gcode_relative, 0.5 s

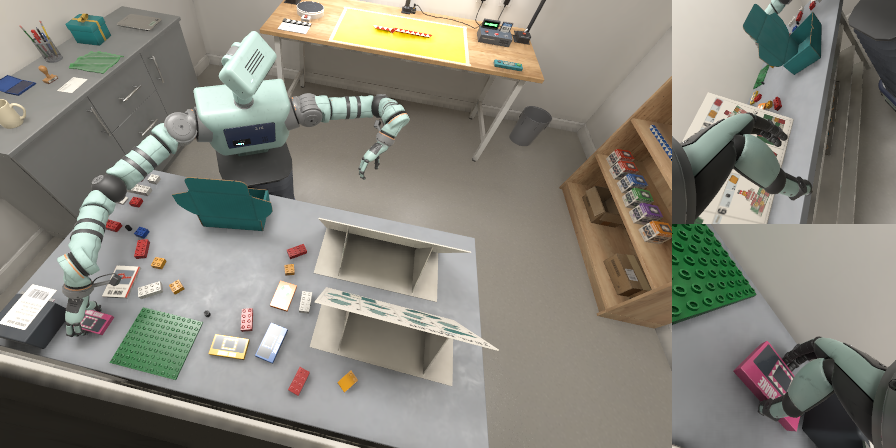R 672 -567 814, -7 -11 -99, 86 -51 0, 51, tips 13 7 105, 18 71 105, 4 71 105. L 437 380 954, 12 6 -99, -40 91 0, 60, tips 13 -3 105, 17 -76 105, 4 -76 105. Base. Camera 1131 -38 1741, -52 24 -82, 31 95 7

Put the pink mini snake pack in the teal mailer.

T1 G91 G1 X-0.8 Y0.2 Z10.4 A0.0 B0.0 C0.0 S35.2
T1 M100 (thumb) 0.4 2.6 -0.5
T1 M100 (index) 0.1 -3.9 -0.9
T1 M100 (middle) -0.1 -3.4 -0.8
T2 G91 G1 X3.3 Y-19.4 Z0.3 A0.0 B0.0 C0.0 S59.8
